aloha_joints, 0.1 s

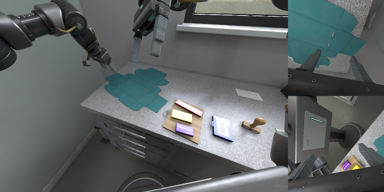R joints 139 13 -129 82 52 96 -9, 392 -46 323, -56 24 -79, 81 33 -47, 110. L joints 115 15 -105 65 -68 21 105, 698 122 136, 31 -27 -91, 65 76 0, 73. Torso joints 634. Base. Head -8 44. Camera 132 -11 424, 71 -10 -70, -14 -99 0
[2.015, 0.268, -1.837, 1.137, -1.182, 0.369, 1.836, 0.66, 2.419, 0.235, -2.250, 1.437, 0.903, 1.668, -0.157, 1.00, 0.634, 0.000, 0.000, 0.000, -0.141, 0.770]

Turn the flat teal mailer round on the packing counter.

[2.000, 0.274, -1.833, 1.150, -1.174, 0.353, 1.841, 0.59, 2.365, 0.322, -2.327, 1.493, 0.733, 1.512, 0.032, 1.00, 0.634, 0.000, 0.000, 0.000, -0.141, 0.769]
